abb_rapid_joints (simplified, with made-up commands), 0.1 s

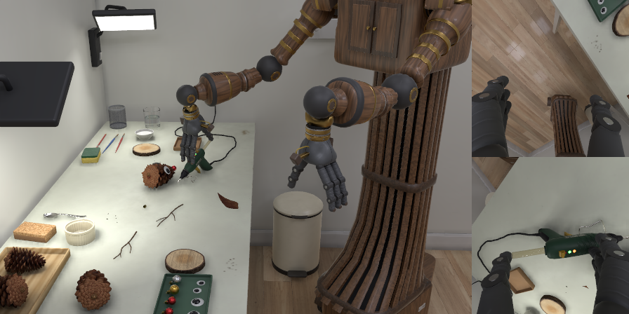R joints 21 27 61 18 -99 -27, 476 -505 104, -27 -7 -96, 93 23 -28, 126, tips 0 -74 146, 23 78 145, 0 71 146, -23 78 145. L joints 48 0 54 0 -102 90, 698 237 264, 0 0 -100, 0 -100 0, 126, tips 0 76 145, 23 -74 147, 0 -74 147, -23 -74 147. Torso joints 910. Camera 1637 986 860, -62 -68 -39, -74 67 0
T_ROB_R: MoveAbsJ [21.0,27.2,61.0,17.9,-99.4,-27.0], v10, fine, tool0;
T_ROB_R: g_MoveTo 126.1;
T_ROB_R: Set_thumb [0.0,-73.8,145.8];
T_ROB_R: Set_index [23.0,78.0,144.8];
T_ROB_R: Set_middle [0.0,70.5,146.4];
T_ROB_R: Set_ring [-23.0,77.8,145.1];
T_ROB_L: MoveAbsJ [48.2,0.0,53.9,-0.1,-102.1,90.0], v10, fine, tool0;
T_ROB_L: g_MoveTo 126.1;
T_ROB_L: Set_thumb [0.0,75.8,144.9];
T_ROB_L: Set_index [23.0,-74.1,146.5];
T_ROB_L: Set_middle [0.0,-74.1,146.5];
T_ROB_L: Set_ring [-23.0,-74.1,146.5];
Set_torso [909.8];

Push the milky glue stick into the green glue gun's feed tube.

T_ROB_R: MoveAbsJ [22.1,26.5,58.3,16.3,-99.4,-27.6], v150, fine, tool0;
T_ROB_R: g_MoveTo 111.6;
T_ROB_R: Set_thumb [0.0,-72.1,146.3];
T_ROB_R: Set_index [23.0,77.1,144.7];
T_ROB_R: Set_middle [0.0,67.4,149.3];
T_ROB_R: Set_ring [-23.0,78.2,145.3];
T_ROB_L: MoveAbsJ [48.5,-0.2,53.2,-0.2,-101.8,90.1], v30, fine, tool0;
